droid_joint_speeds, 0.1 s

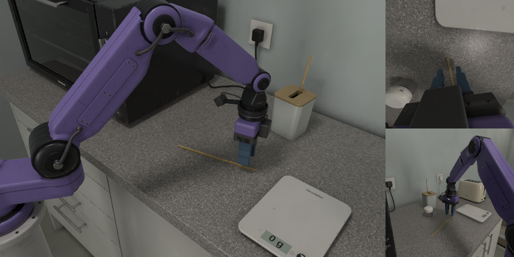R joints 36 -13 40 90 0 49 52, 504 -248 43, 0 0 -100, -97 -26 0, 31. Camera -85 -583 596, 61 54 -58, 66 -75 1

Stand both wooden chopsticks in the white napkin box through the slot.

[-0.01, 0.01, 0.20, 0.04, 0.00, -0.24, 0.00, 0.67]
